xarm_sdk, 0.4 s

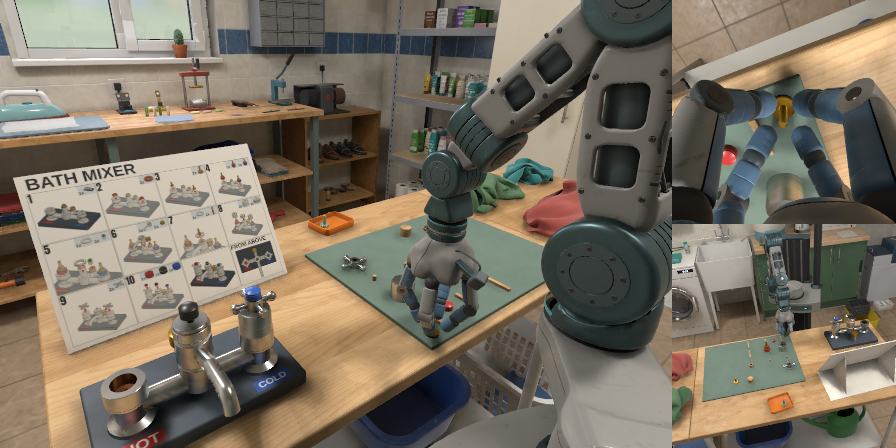R 412 -15 45, 0 0 -100, 73 68 0, 26, tips 0 -22 158, 23 0 157, 0 23 158, -22 0 158. Base. Camera -80 326 478, 87 -28 -41, -30 -95 2
arm.set_servo_cartesian([411.5, -15.0, 44.8, -179.9, 0.2, 132.8])
arm.set_gripper_position(138)
arm.move_thumb(0.0, -22.0, 157.7)
arm.move_index(23.2, 0.0, 157.3)
arm.move_middle(0.0, 23.1, 157.6)
arm.move_ring(-22.2, 0.0, 157.8)
base.move(0.0, 0.0, 0.0)

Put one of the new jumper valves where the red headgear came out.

arm.set_servo_cartesian([411.6, -15.0, 44.9, -179.9, 0.2, 132.8])
arm.set_gripper_position(61)
arm.move_thumb(0.0, -13.1, 157.8)
arm.move_index(16.1, 0.0, 157.3)
arm.move_middle(0.0, 15.8, 157.6)
arm.move_ring(-13.6, 0.0, 157.8)
